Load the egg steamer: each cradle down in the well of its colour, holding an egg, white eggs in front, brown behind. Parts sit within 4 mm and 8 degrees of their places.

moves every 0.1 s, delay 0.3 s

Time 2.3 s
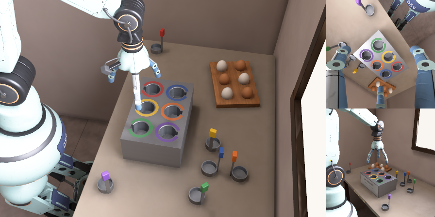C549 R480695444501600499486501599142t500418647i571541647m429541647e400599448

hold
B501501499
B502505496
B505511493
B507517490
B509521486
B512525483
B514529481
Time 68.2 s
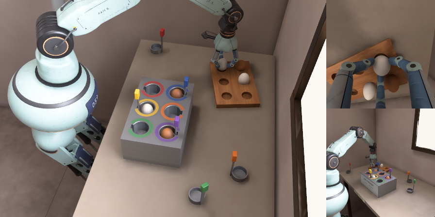C549 R562756540500600500581500559036t500476647i524515647m478513646e490649519

R449470527500475501500m513493495
R448473528500469500500i486490494
R446476528500465501500
R445478529500463501500m512494495
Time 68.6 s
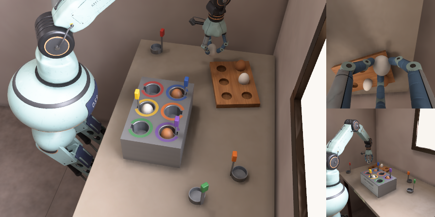C549 R548742547500600500570500571036t500476647i524515646m478513646e479633521

R445481529500467501500
R445483529500472501500
R445486530500479501500
R445489530500486501500
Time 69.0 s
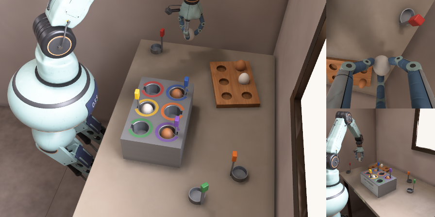C549 R524731559501600500527500596036t500476647i524514646m478513646e463619523

R451495525500493501500
R460501521500497501500
R475507514
R487510507t500510496i488492495m510494496
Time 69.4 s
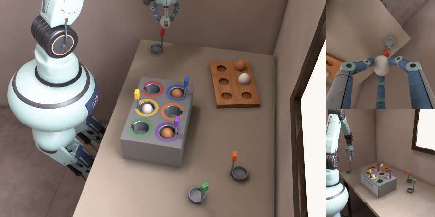C549 R500725572501600500495500600036t500476647i524514646m478513646e450611524

R496508502t500509497i490492496m508495497
R499504501t500508497i490493496
Rm508496497
hold
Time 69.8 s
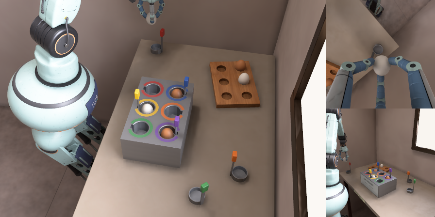C549 R488727578500600499492501600036t500476647i524514646m478513646e446609526

hold
R502508499500499500500
R504518498
R507530498500499500500
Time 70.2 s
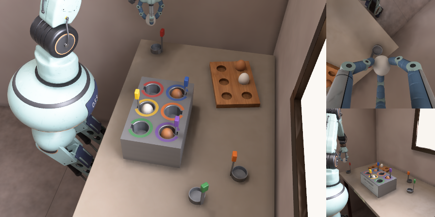C549 R488728578500600500492500600036t500476647i524514647m478513646e446610527

R509538497501498500500
R508541496
R507538497t500510496i488491495m510494495
R505534498t500511496i487490494m512493495
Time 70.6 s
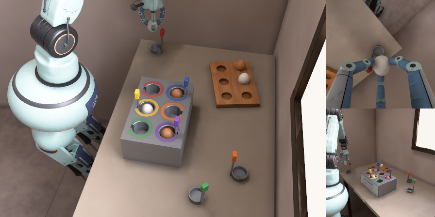C549 R490738578500600500491500600036t500476647i524514647m478513646e450613530

R503529498i486490494
R501522499
R500517500
R500511500t500508497i491493496m508496497
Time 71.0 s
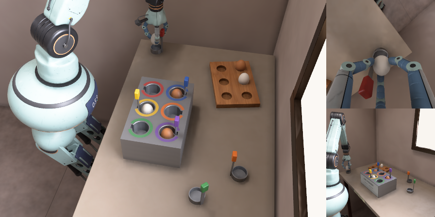C549 R493754576500600500490500599036t500476647i524514646m478513646e459621537

R500507500
R500503500
hold
hold
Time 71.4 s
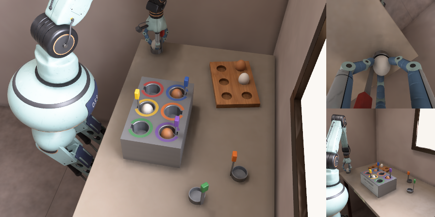C549 R493761576500600500490500599036t500476647i524514646m478513646e463626540

Rt500506498i492494497m506497498
Rt500502499i497498499m502499499
Rt500499500i501501500m499501500
Rt500497500i503502500m497502500
Rt500496500i503502500m497502500
Rt500497500
Rt500497500i500499500
Ri499499500m499500500
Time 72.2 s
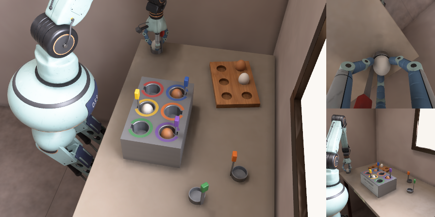C549 R493761576500600500490500599040t500474647i526516647m477514646e463626540

R500499500
R500494500
R500487500
R501476500
R503467499
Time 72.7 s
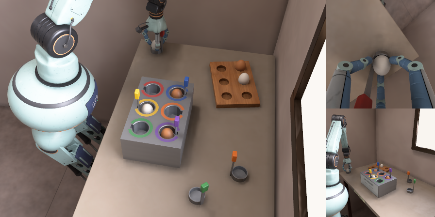C549 R493761576500600500490499599045t500470647i527516647m474515646e463626540

R507464498499500500500
R510469497
R510480496
R508490496
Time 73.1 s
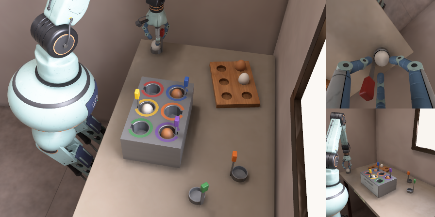C549 R494751576500600501490499599045t500470647i527516647m474515646e459620536

R505496498
hold
hold
hold
